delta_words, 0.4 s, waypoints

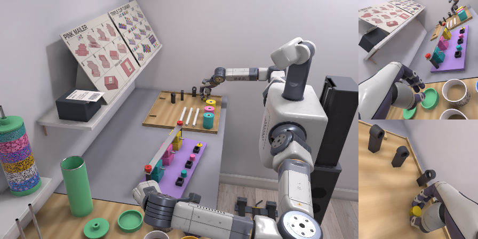R 177 835 1714, 0 100 0, -57 0 82, 19, tips 15 28 125, 24 61 126, 6 63 125, -10 41 66, -22 40 60. L -79 689 662, -12 94 32, 31 34 -89, 5, tips 15 -37 124, 24 -57 125, 6 -56 126, -10 -40 66, -22 -39 60. Base. Camera 861, 1 50 87, 100 -1 0

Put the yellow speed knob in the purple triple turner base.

R up 2 tipaway 0 close 17t502516496i499491497m500495498r500500497l501500497 L right 0 tipaway 0t500500500i500500500m500500500r500501500l500500500 B500500500
